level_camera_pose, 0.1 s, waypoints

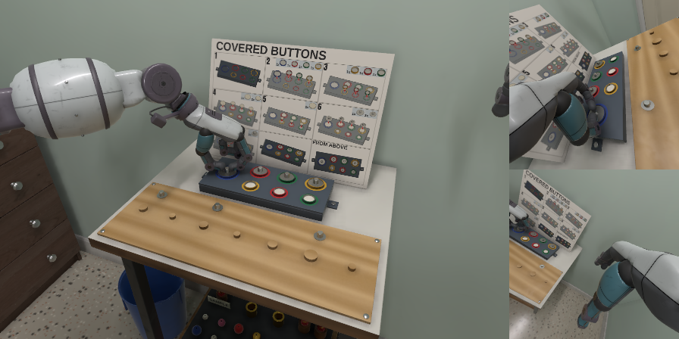R 271 159 304, 0 100 0, 34 0 94, 119, tips 21 -14 152, 30 130 154, 6 130 155. L -67 461 693, 8 100 1, -99 8 -11, 0, tips 24 -43 132, 30 -70 135, 9 -55 78. Camera 486, 0 55 83, 100 1 0
R568540326500600500534500594119t500500500i500500500m500500500 L483615423508600501401508489000t500500500i500500500m500500500

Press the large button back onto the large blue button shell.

R568540327500600500534500594119 L483617423508600500401508488000t499497499i498502499
